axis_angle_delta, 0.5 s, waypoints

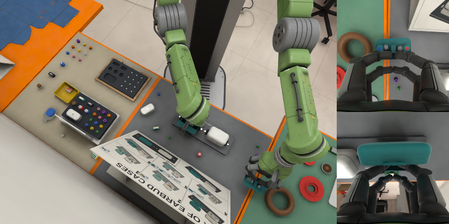R 444 -32 37, -24 11 -96, -43 -90 1, 14, tips 18 -12 146, 18 18 146, -18 8 147, -18 -8 146. L 650 197 64, 28 -14 -95, -43 -90 0, 4, tips 19 10 131, 18 -10 131, -18 -6 130, -18 6 130. Base. Camera 741 -102 853, -35 -4 -94, -11 99 0

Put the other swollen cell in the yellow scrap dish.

right position: 0.0 -0.2 0.6; rotation: 0.64 0.76 0.08 0.6; gripper: 0.0; thumb: 0.0 2.1 -1.1; index: 0.0 -3.0 -1.6; middle: 0.0 -2.9 -1.8; ring: 0.0 2.9 -1.8
left position: 0.0 0.0 0.0; rotation: 0.53 0.18 -0.83 0.1; gripper: 0.0; thumb: 0.0 -0.4 -0.2; index: 0.3 0.6 -0.4; middle: 0.0 0.4 -0.2; ring: 0.0 -0.4 -0.3
base: 0.0 0.0 -0.1
